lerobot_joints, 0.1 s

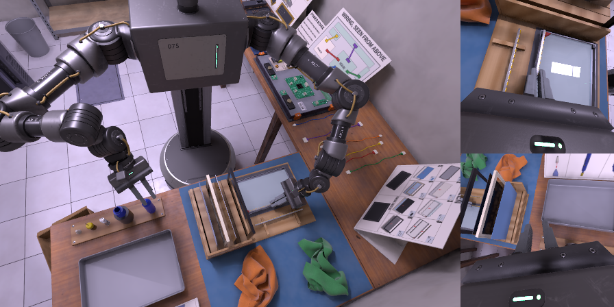R joints 84 50 -73 130 -76 -26 -43, 536 -216 244, 57 30 -76, 46 -89 0, 22. L joints 82 42 -118 78 -23 31 -128, 586 235 38, 7 -68 -73, -100 -10 0, 5. Torso joints 754. Base. Camera 798 -79 977, -44 18 -88, 23 97 8
{"right_j1.pos": 84.2, "right_j2.pos": 49.7, "right_j3.pos": -72.9, "right_j4.pos": 130.4, "right_j5.pos": -75.9, "right_j6.pos": -26.0, "right_j7.pos": -42.5, "right_grip.pos": 20, "left_j1.pos": 82.1, "left_j2.pos": 41.9, "left_j3.pos": -118.0, "left_j4.pos": 77.7, "left_j5.pos": -23.5, "left_j6.pos": 30.7, "left_j7.pos": -127.5, "left_grip.pos": 4, "t1.pos": 753.9, "forward.pos": 0.0, "left.pos": 0.0, "turn_left.pos": 0.0}

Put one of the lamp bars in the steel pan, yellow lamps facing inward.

{"right_j1.pos": 84.2, "right_j2.pos": 49.7, "right_j3.pos": -72.9, "right_j4.pos": 130.5, "right_j5.pos": -75.8, "right_j6.pos": -26.0, "right_j7.pos": -42.6, "right_grip.pos": 20, "left_j1.pos": 81.9, "left_j2.pos": 41.2, "left_j3.pos": -118.4, "left_j4.pos": 76.6, "left_j5.pos": -23.6, "left_j6.pos": 31.1, "left_j7.pos": -128.0, "left_grip.pos": 0, "t1.pos": 753.9, "forward.pos": 0.0, "left.pos": 0.0, "turn_left.pos": 0.0}
